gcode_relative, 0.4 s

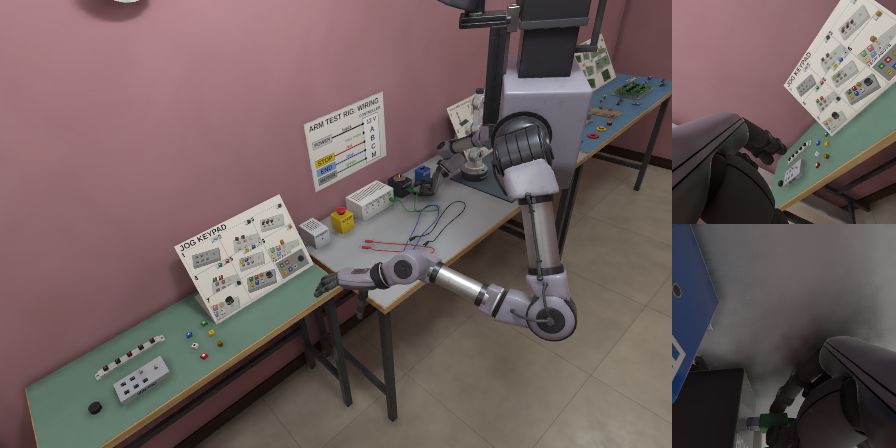R 392 -540 43, 94 33 -4, -16 34 -93, 0, tips 15 36 124, 21 58 125, 5 45 62, -12 43 56, -28 40 51. L 442 383 263, 43 27 -86, -89 26 -36, 96, tips 15 12 123, 26 -105 124, 5 -106 125, -16 -106 122, -40 -102 103. Base. Camera 137 1109 1067, 30 -76 -58, -95 -28 -12

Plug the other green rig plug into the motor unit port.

T1 G91 G1 X2.1 Y-2.1 Z0.3 A0.0 B0.0 C0.0 S0.1
